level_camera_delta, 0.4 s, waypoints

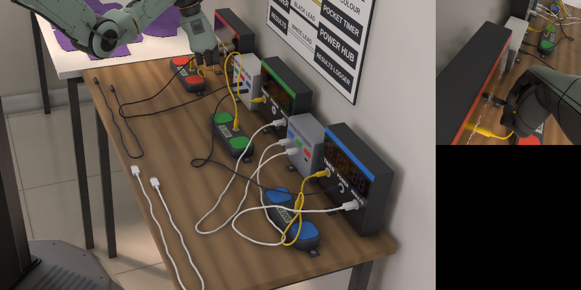R 14 865 1702, 17 88 45, 31 39 -87, 0, tips 22 44 129, 25 65 131, 8 52 89, -13 48 79. Base. Camera 1702, 2 57 82, 100 -4 0

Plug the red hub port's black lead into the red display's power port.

R508497505499505502501t500507500i500501499m500500500r500500500 B500500500
